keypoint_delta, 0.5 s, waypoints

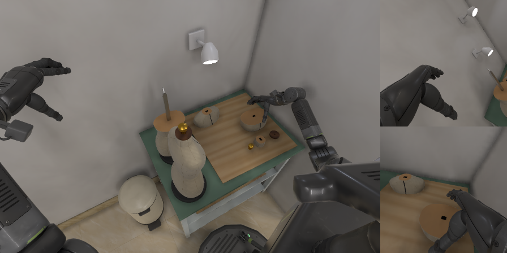R 323 813 702, -42 88 -23, -30 10 95, 96, tips 15 -28 114, 22 121 114, 3 122 115, -12 122 112, -29 118 91. L -325 324 354, 9 82 57, -13 57 -81, 96, tips 15 12 123, 21 -106 124, 4 -106 125, -13 -107 122, -28 -104 102. Base. Camera 1640, -3 80 60, 100 3 0

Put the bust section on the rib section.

R500554497499500501501500502t500499499i500500500m500500500r500500500l500500499 L500500500500500500500500500i500500500m500500500 B500500500
